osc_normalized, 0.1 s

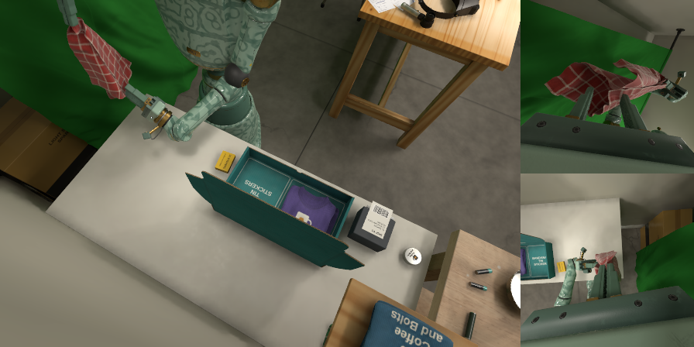R 437 -109 1324, 34 -1 -94, 14 -99 6, 2. L 421 -74 1051, -1 -84 54, 1 54 84, 48. Base. Camera 792 599 1864, -36 -17 -92, -46 89 2

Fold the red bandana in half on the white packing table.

[0.000, 0.000, 0.000, 0.000, 0.000, 0.000, 0.97, 0.001, -0.009, 0.008, 0.005, -0.001, -0.001, 0.23, 0.000, 0.000, 0.000]
